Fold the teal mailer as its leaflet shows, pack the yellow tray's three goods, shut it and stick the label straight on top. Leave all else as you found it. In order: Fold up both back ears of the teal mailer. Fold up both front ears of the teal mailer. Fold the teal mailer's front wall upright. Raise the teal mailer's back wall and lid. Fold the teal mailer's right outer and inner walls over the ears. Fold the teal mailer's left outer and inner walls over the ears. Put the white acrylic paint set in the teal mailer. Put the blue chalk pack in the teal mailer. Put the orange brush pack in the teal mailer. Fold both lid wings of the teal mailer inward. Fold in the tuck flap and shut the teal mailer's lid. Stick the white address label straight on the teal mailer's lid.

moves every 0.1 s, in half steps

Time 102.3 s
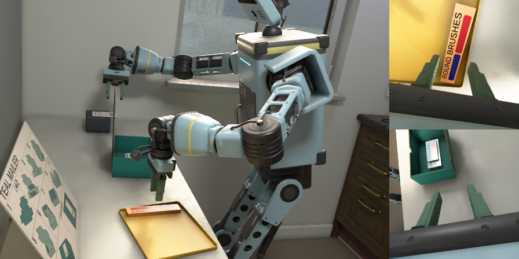C518 R428603660513572432402500481045e498567704 L492640517500600500464500593049e553568474

L527556509500500500497
L524552508
L515544505
L504534500
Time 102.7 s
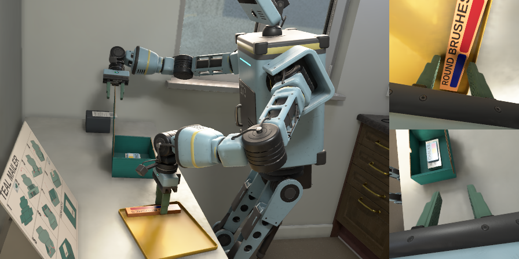C518 R428603659513572432402500481045e498567704 L496651519500600500464500593047e555572474

L500518500
hold
hold
L500500500500500500497
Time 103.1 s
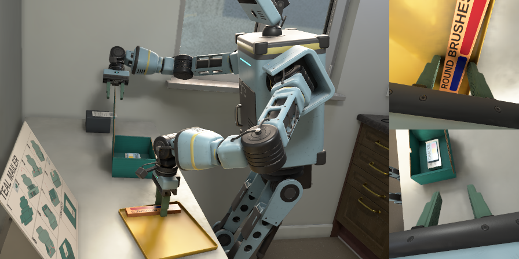C518 R428603660513572432402500481045e498567704 L496652519500600500464500593047e554573475

L499500498500500500496
L499500498500500500497
hold
L500500500500500500497
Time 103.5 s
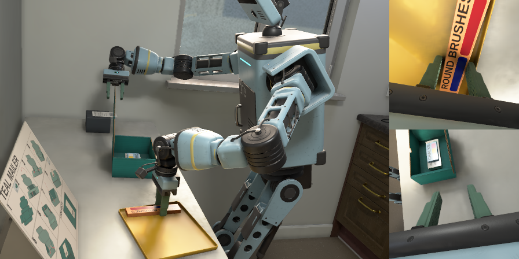C518 R428603660513572432402500481045e498567704 L496652518500600500464500593038e554573475

hold
L500500500500500500497
hold
L500500500500500500497
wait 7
L500498500
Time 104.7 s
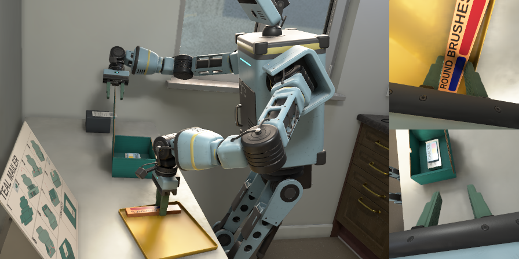C518 R428603659513572432402500481045e498567704 L496652518500600500464500593035e554573475

L500486500
L500470500
L500446500
L501434502
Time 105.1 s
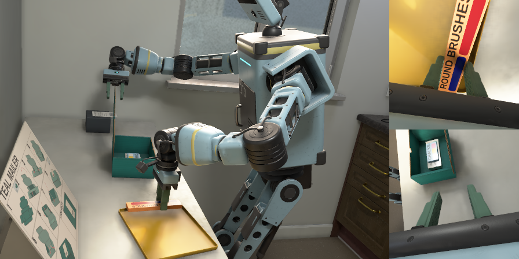C518 R428603659513572432402500481045e498567704 L496647518500600500464500593035e555571473

L500454500
hold
hold
hold
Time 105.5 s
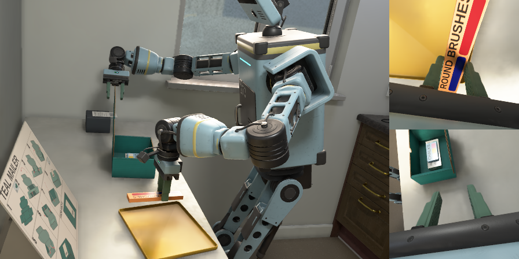C518 R428603659513572432402500481045e498567704 L496639518500600500464500593035e555569473

L491490523500514500500e478498507
L480480546500530500500
L476476556500536500500
L478476555500536500500
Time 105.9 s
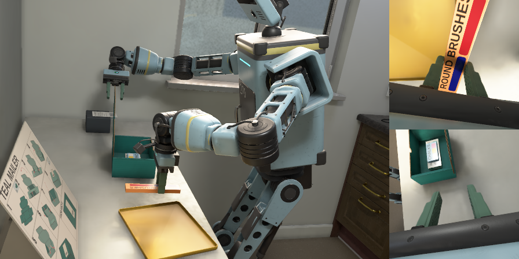C518 R428603660513572432402500481045e498567704 L492636526500600500481500598035e549569475

L477478553500534500500
L477480553500534500500
L477480553500534500500
L477484553500534500500
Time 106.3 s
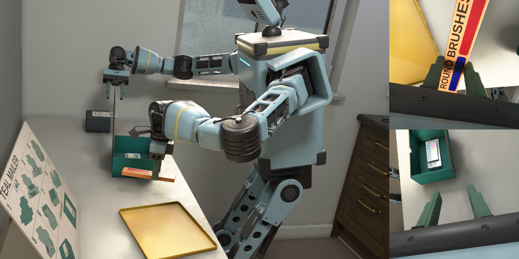C518 R428603659513572432402500481045e498567704 L487631538500600500508500600035e539571482

L477488553500534500500
L477492553500534500500
L477494553500536500500e457496537
L477498553500536500500
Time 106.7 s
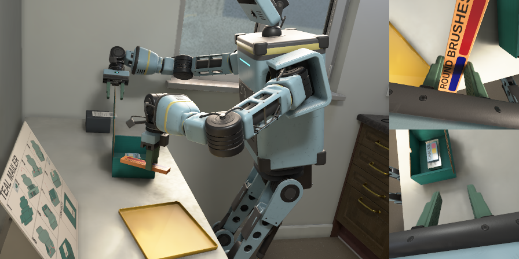C518 R428603659513572432402500481045e498567704 L482629550501600500534500594035e530571490

L475500554500534500500
L478502555500534500500
L477500553501534502500
L477500553501534502500
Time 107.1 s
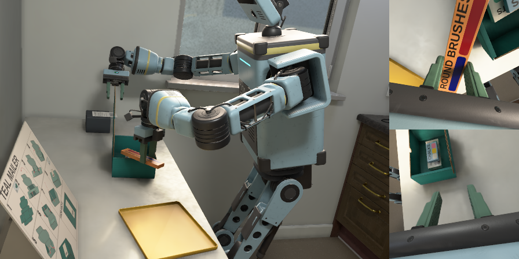C518 R428603660513572432402500481045e498567704 L477630562500600500558500582035e521572499

L477500553500534500500
L477500553500536500500
L477500553501536502500
L477500553501534502500
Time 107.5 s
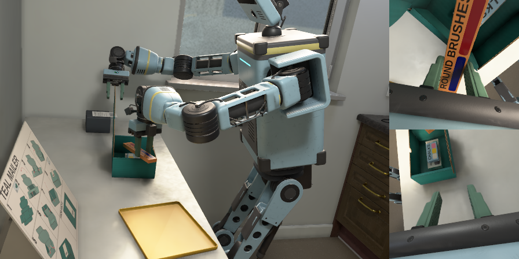C518 R428603660513572432402500481045e498567704 L472630574500600500578500563035e515571510

L477500553500534500500
L477500553500534500500
L477500553500534500500e475488554
L477500553499534503500
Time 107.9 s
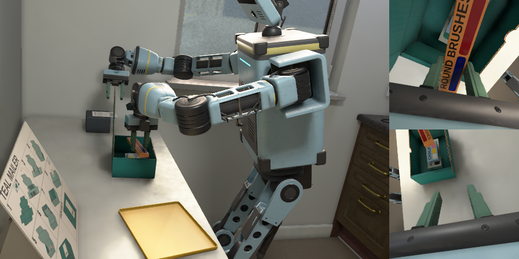C518 R428603659513572432402500481045e498567704 L467630585501600500592499540035e509570522

L477500553499534503500
L478508550500532500500
L486540530500520500500
L497570509
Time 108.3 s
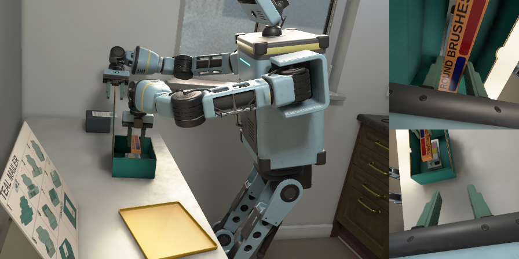C518 R428603660513572432402500481045e498567704 L462634595500600499598500519035e506570533

L500566500
L500540500
L500522500
L500512500500500500513
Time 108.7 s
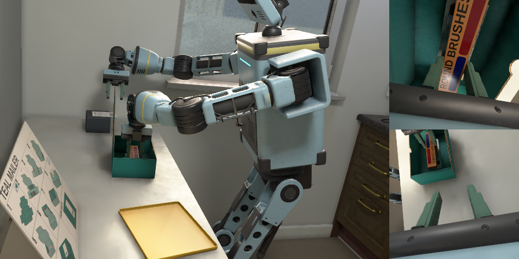C518 R428603659513572432402500481045e498567704 L462644595500600499598500519035e508575535

hold
hold
hold
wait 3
L500494500
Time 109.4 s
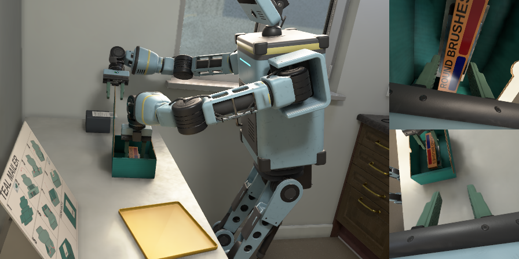C518 R428603660513572432402500481045e498567704 L462644595500600499598500519048e508576535

L500480500
L500448500
L501422494500500500497e489458479
L500418474503500501500
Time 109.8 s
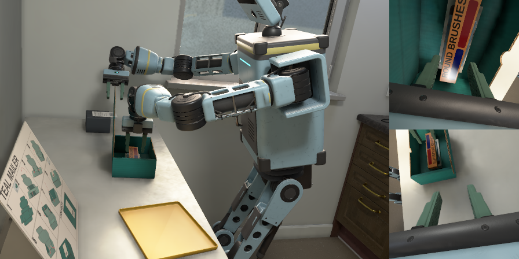C518 R428603660513572432402500481045e498567704 L462634595500600500598500519045e507571533

L499426451506500498500
L498434437508500497500
L497436433507500500500
L496436431507500500500
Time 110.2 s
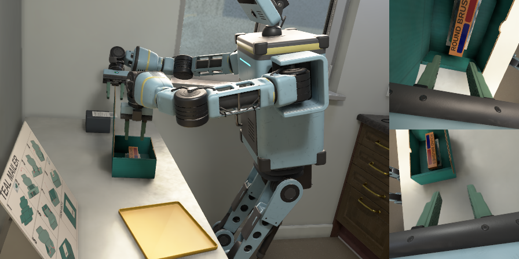C518 R428603659513572432402500481045e498567704 L462618582500600505598499519045e508564519

L496436431506500498500
L498436430506500498500
R501500497 L497438433507500500500
R502498482501500497500 L486442438507500500500e518468458
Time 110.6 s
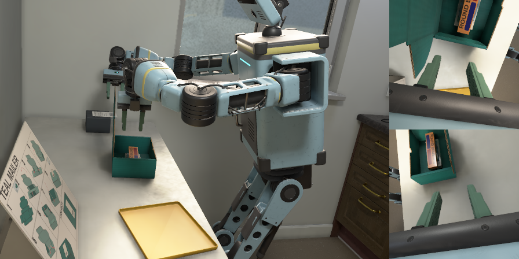C518 R428603659513572432402500481045e498567704 L461606569500600509598498519045e513558506

R503496467501500494500 L470452446509500499500
R503496460501500494500 L443468460509500499500
R503498460 L429482475509500499500
R501500476501500497500 L451492491
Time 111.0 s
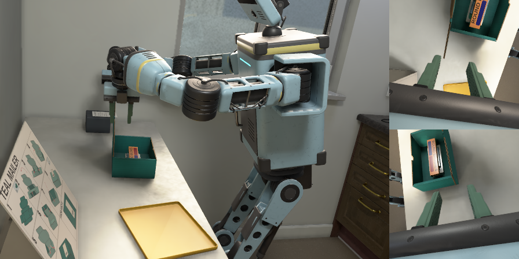C518 R429602651516572432402503481045e497567701 L450597558501599517598496519045e512554505

L483498499
hold
hold
hold
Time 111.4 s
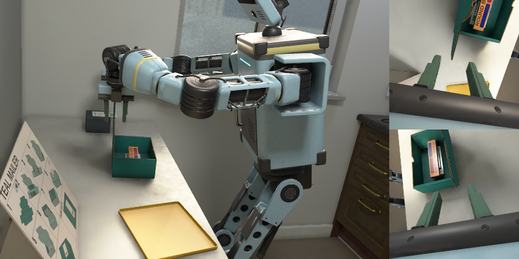C518 R429602650516572432402504481045e496567700 L448596558501598517598496519045e512553507

R500500500
hold
L498500501
hold
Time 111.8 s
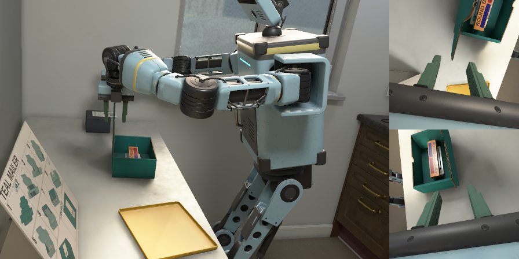C518 R429602650516572432402504481045e496567700 L448596558501598517598496519045e512553507

L500500500
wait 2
R505526475500500500487 L498534504500500500487
R512550452500500500474 L497566507503498501474
R512550452e503524486 L498566508
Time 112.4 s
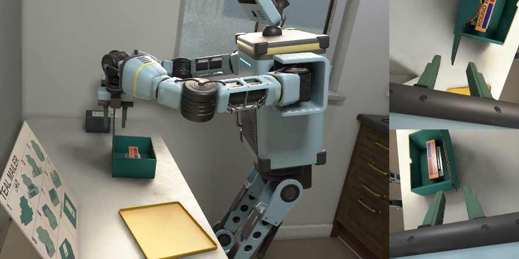C518 R431608645516572432402505481025e497571698 L448604559501598518598496519045e512557507

R505530468e502510492 L497542507
R505514485e501506494 L500520507
Re499506498
hold
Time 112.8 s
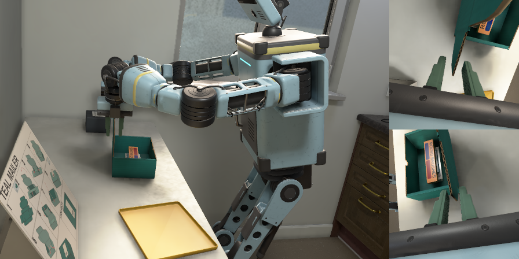C518 R432612641516572432402504481019e497572697 L448609560500598518598496520022e512560508

R498500501500500500481 L501500497500500500478
hold
hold
hold
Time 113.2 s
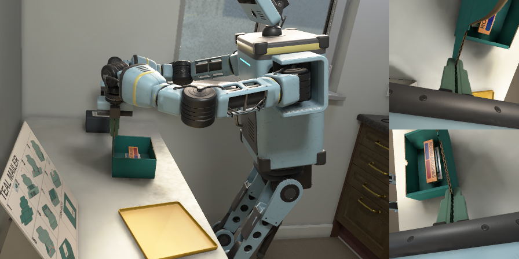C518 R431612641516572432402504481002e497572697 L448609560500598518598496520002e512560508

R502500499500502500500 L501500502499498498500
R508500502500516500500 L508500502498484501500
R517500501499530503500 L517500504497470502500
R523500502500536504500 L519500507498464501500
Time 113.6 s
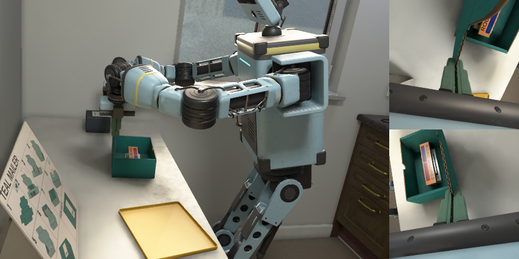C518 R432612641510572432401504489001e501576704 L449609560498598518596497528001e514561506

R523500499499536503500 L520502509498464501500e510500482
R521500499499536503500 L518502510498464501500
R521500496499538503500 L517502508498462501500
R520502494499538503500 L516502511498462501500
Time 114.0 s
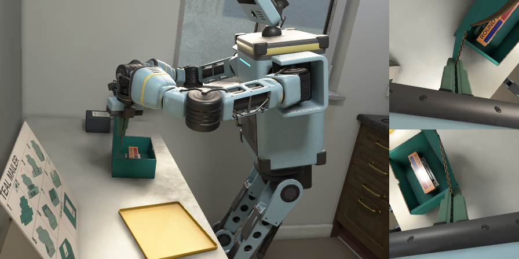C518 R437612641486572432402501522001e511580717 L454609562490598515583500556001e516561502

R520502494499536503500 L515502512498462501500
R519502493498536501500e527498530 L515502512500462500500
R518502491498536501500 L515502512500464500500
R518502491498536501500 L514504515501464502500
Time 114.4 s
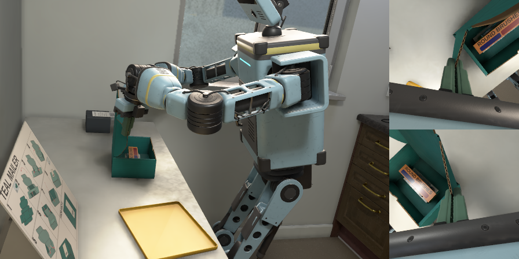C518 R442612640465571439412499548001e518581724 L457609564484598511564502577001e517562501

R518502491498536501500 L513504516501462502500
R517502489498536501500 L511504517501462502500
R516502487498536501500 L510504515501464502500
R515502486498536501500 L508504516501464502500
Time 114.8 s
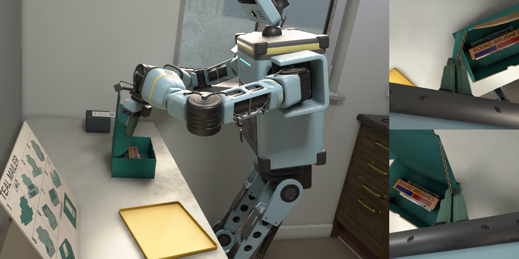C518 R445612638448570451430497571001e521585725 L459610568479598506539503592001e516564503

R513502487498536501500 L508504516503462501500
R510502486497536502500 L506504517503462501500
R509502485496536500500 L505504518504464502500e491504515
R507502486496536500500 L505504518504464502500
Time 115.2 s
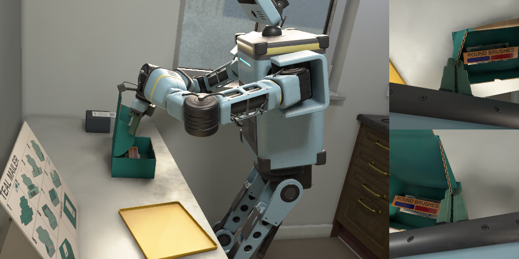C518 R448613635434568466452498588001e522592718 L461610571476597501512502599001e515565506

R507502486497536502500 L504504517504464502500
R506502484497536502500 L502504518504464502500
R506502484496536500500 L502504518504462502500
R504502483494536502500 L499504517504462502500
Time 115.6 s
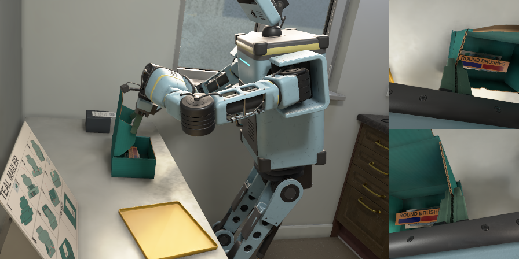C518 R450613631426566484479499598001e521600706 L462610575474596495484501599001e512567511

R505502485495534503500 L500506514505466504500
R510510493493520514500 L509514511501480516500
R518518502491506527500e539520520 L520522506497494528500
R523520506492498531500e547518536 L525526503495500532500
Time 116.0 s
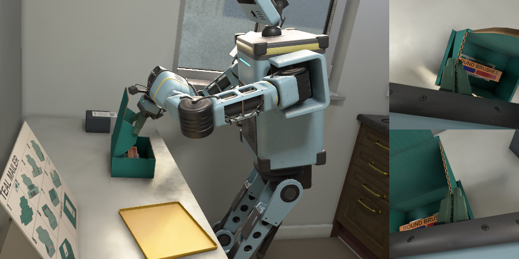C518 R452615629417555494495503600001e524606702 L464612578463592490469498595002e513570513

R520520506493498530500e548518533 L524528501495502532500
R516522506493498533500e549516528 L523530499495504532500
R514524507493496533500 L521532499495504532500
R514524507495494532500 L519534497492504531500
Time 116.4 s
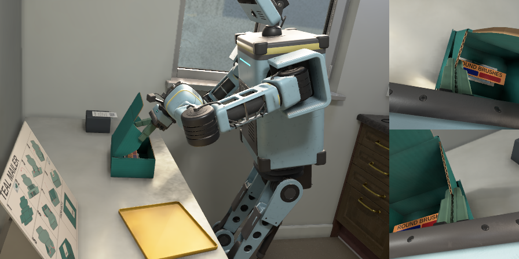C518 R457620630406532489490504599001e535610708 L469618579440579486473496596002e516575511

R512524507495496529500 L518532498492504529500e513522494
R508514505496498517500 L511522498496504517500
L503510498500502504500
R498500501497500499500
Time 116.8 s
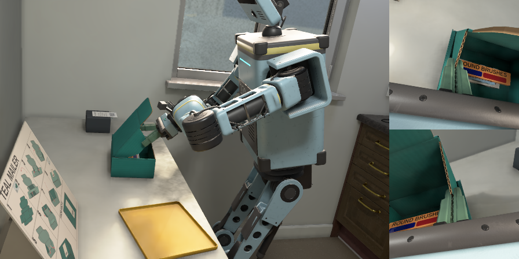C518 R459624631402518486487503599001e541611710 L471621579429569485476496597002e518578511

hold
hold
L499506498502500499529
hold
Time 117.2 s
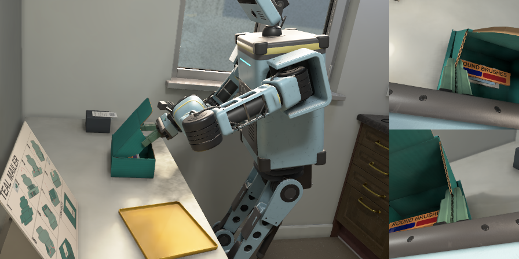C518 R459624631402517486487503599001e541611710 L471621579429569485476496597002e518578511

hold
L499500498
hold
hold
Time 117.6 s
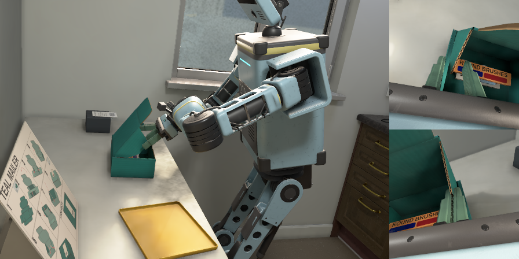C518 R458624631403519486487504599001e541611710 L471622579430569486476496597031e518579510

hold
hold
L503498501501500497500
L513488501501502487500
L523476502503502475500
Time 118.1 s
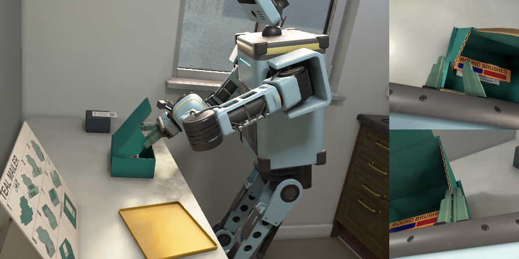C518 R458624631403519486487504599001e540611710 L472621579432573486476496597031e518578510

L527472504504504469500
L528472503502506470510
L522476490498514478500
L514478477492524488500e504466466
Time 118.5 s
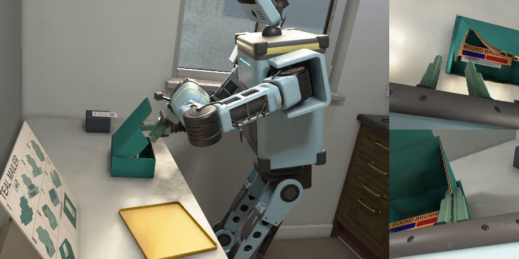C518 R458624631403519486487504599001e540611710 L478614578449585491484501599041e517574508

L509478470490528492500
L509478470490528492500
L505478475491526494500
L502480477490526495526
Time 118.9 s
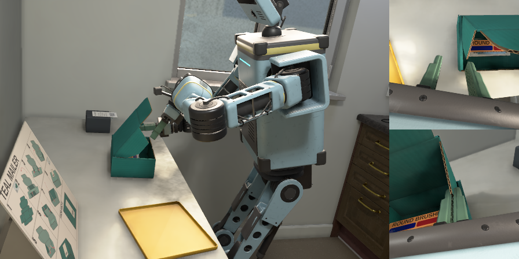C518 R458624631403519487487504599001e540611710 L480610571452587495505509599041e520567499

L495478482488528493500
L490476488490528492500
L484476494490528492500
L481476496490528492500
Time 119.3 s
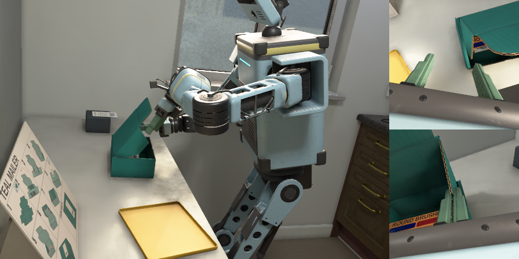C518 R458624631403519487487504599001e540611710 L477604569456590498528515595067e520561496

L479476497490528492500
L479476497490526495500
L479476497490526495500
L479476497490528492500e494470502
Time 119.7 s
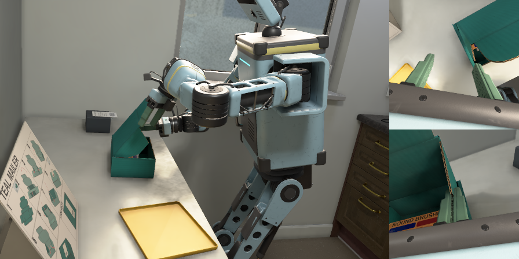C518 R458624631403519487487504599001e540611710 L472599568461592500547521586067e519555496

L479476497490528492500
L477474498488530493500
L477474501488532493500
L477476505488532493500
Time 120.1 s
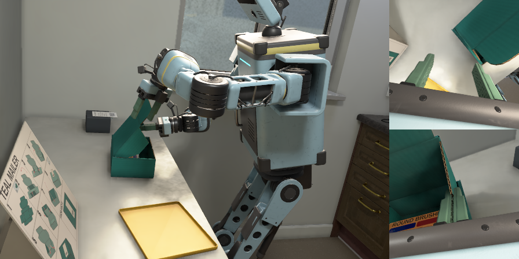C518 R458624631403519487487504599001e540611710 L467594568466594501567524570067e517550497

L479480511488530493500
L480484517490528492500
L482488524491526494500
L486494530491524494500
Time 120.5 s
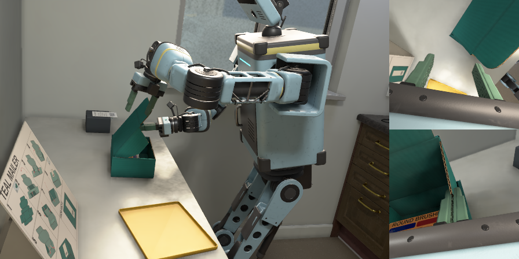C518 R458624631403519487487504599001e540611710 L463591572472596500582524552067e513546503

L488498541491522494500
L488500551491524494500
L486502556490526495500
L486502559490528495500e474486562
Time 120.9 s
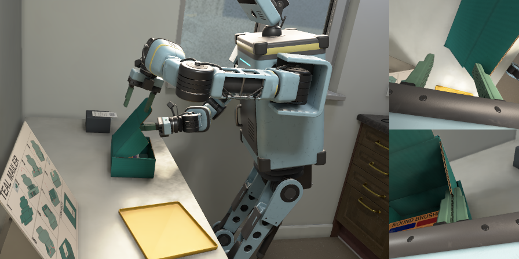C518 R458624631403519486487504599001e540611710 L460591584476597498591523534067e507545514

L486504559491528494500e477486565
L489504557491524494500e480492561
L508510538495516492500
L527520516499506491500
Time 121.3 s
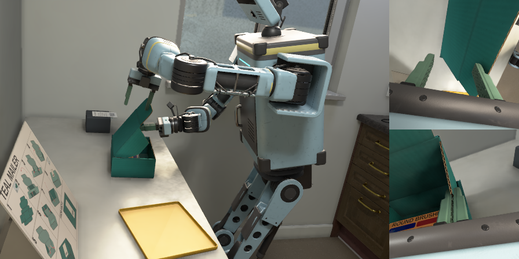C518 R458624631403518486487504599001e540612710 L460593594482598496597519518066e503543526

L534526504503500493500
L534538504503500491500
L527550504502500489500
L520556501501500490500
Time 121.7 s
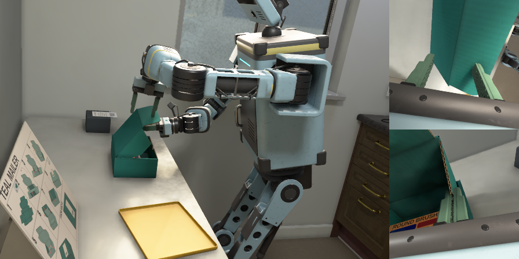C518 R459624631403517486486504599001e541612710 L466599595487599498597513519066e504548525

L507552500500500493500
L498546497501500494493
L492542495
L490538495498500501487
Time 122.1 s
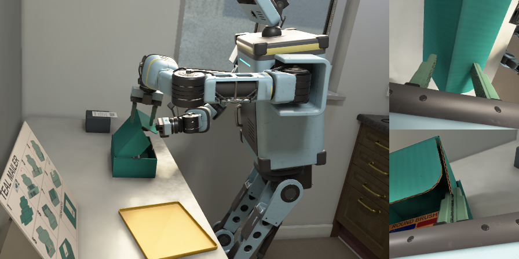C518 R459624631403517486486504599001e541611710 L466608595491600499598509519059e504553526

L490532495
L487528494499500506486
L485522495496500517500
L491522497495500525490e503498493
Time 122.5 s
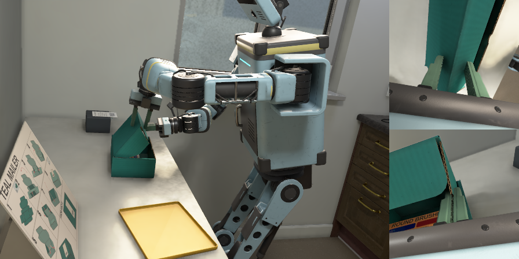C518 R458624632403518486487504599001e541611710 L464611595486599498597514518038e504555526

L484524494493498533490
L480528491493498533490
L482528490495498522500
hold
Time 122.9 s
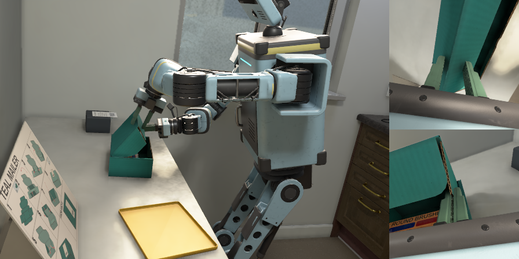C518 R458625632402517488489503599001e541612709 L462611595466594494592534517032e504553525

hold
L487530491499498503490
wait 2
L493512497502500489516
L499496503504504473534
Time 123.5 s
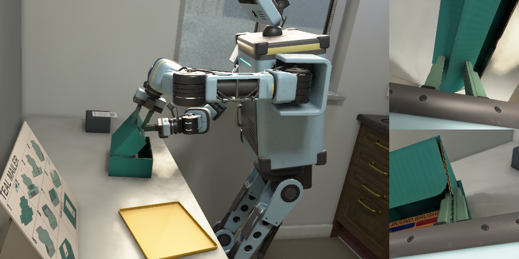C518 R458625632402517488489503599001e541612709 L462610595470595495594530516035e504553525

R503494501502492499500 L503488505505502468500
R502498506504490502500 L510480505507500470519
R499502510505492504500 L512488504505500478500
R498504508503494505500 L508496502503500486500
